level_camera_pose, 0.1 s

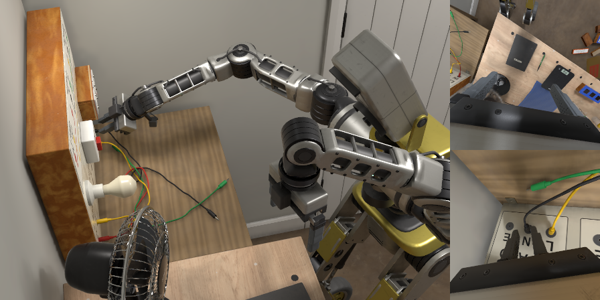R -400 1269 1349, -78 61 14, 13 38 -92, 24. L 107 895 686, 0 100 0, 50 0 -87, 110. Base. Camera 1367, -2 72 70, 100 2 0
R400817587422561514513538408024 L527724422500600500550500413110 B500500500

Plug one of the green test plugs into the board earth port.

R403816589426564520502531405024
